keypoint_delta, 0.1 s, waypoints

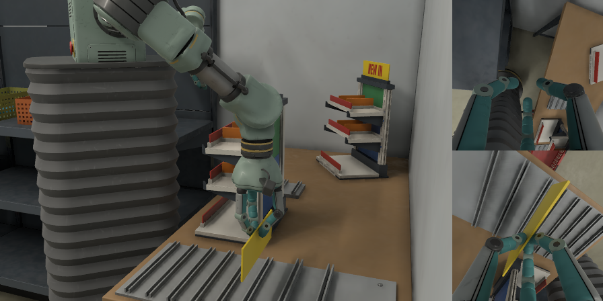R 60 377 831, 2 100 0, -94 2 35, 0, tips 0 -10 146, 6 4 146, -5 4 146. L -75 203 1739, 18 98 6, 91 -19 36, 36, tips 0 26 147, 23 -13 146, -23 -13 146. Base. Camera 1260, 0 25 97, 100 0 0

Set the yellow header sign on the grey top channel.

R512444533525500490476501508t500523486i474484478m527483476 L501500500504498503496500499i500500500m500500500 B500500500
